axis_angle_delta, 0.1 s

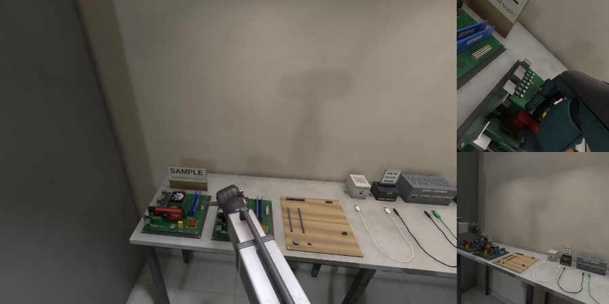R 694 177 79, -1 -3 -100, 100 -10 0, 27, tips 15 27 121, 24 69 123, 6 69 123, -8 30 71, -18 31 65. Base. Camera 44 173 782, 85 1 -52, 2 -100 0

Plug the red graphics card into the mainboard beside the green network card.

position: 0.0 0.0 1.1; gripper: 2.5; thumb: 0.1 0.1 0.0; index: 0.0 -0.1 0.0; middle: 0.0 -0.1 0.0; ring: 0.0 0.1 0.3; little: 0.0 0.1 0.2
base: 0.0 0.0 0.0
